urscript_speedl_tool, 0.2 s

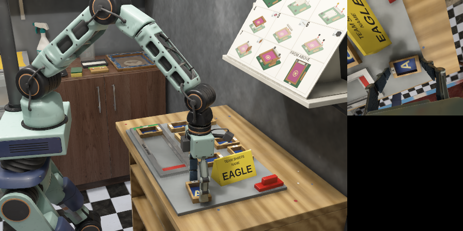R 73 685 1007, 1 100 0, 22 0 -98, 100. Camera 723, 0 41 91, 100 0 0

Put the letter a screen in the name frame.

speedl(in_tool([0.000, 0.000, 0.001, 0.00, 0.00, 0.00]), a=5)
rq_move(99)
